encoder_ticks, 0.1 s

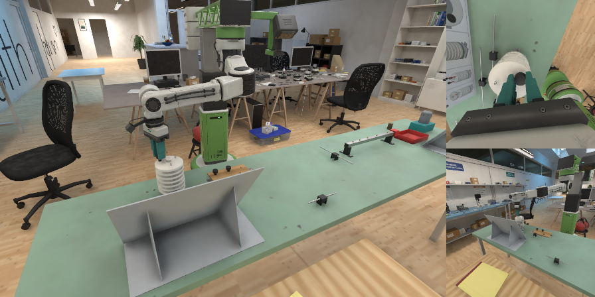R joints 4 85 95 80 -86 -85 153, 697 -391 194, 0 0 -100, -84 -54 0, 23. Torso joints 509. Base. Camera 1511 -353 616, -86 23 -45, 26 97 0
2094,3013,3127,2963,1072,1086,3785,23,509,0,0,2048

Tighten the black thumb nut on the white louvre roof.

2092,3013,3127,2964,1072,1086,3791,34,509,0,0,2048
